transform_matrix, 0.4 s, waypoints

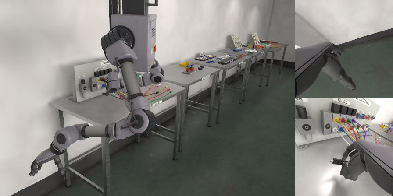R 315 -487 104, 34 -2 -94, 4 -100 3, 0, tips 14 36 108, 21 52 109, 5 45 63, -12 43 56, -28 40 51. L 311 392 64, 0 0 -100, -100 0 0, 96, tips 15 12 123, 26 -105 124, 5 -106 125, -16 -106 122, -40 -102 103. Base. Camera -229 1215 764, 12 -93 -36, -99 -14 2
right matrix: 0.941 0.044 0.335 0.315 0.053 -0.998 -0.017 -0.487 0.334 0.033 -0.942 0.104; gripper: 0.000; thumb: 0.014 0.036 0.108; index: 0.021 0.052 0.109; middle: 0.005 0.045 0.063; ring: -0.012 0.043 0.056; little: -0.028 0.040 0.051
left matrix: 0.001 -1.000 0.002 0.311 -1.000 -0.001 0.002 0.392 -0.002 -0.002 -1.000 0.064; gripper: 0.096; thumb: 0.015 0.012 0.123; index: 0.026 -0.105 0.124; middle: 0.005 -0.106 0.125; ring: -0.016 -0.106 0.122; little: -0.040 -0.102 0.103
base: 0.000 0.000 0.000

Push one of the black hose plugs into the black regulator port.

right matrix: 0.858 -0.366 0.360 0.367 -0.335 -0.931 -0.147 -0.497 0.389 0.006 -0.921 0.109; thumb: 0.017 0.047 0.103; index: 0.020 0.041 0.102; little: -0.027 0.040 0.051
left matrix: 0.000 -1.000 0.002 0.311 -1.000 0.000 0.000 0.392 0.000 -0.002 -1.000 0.064
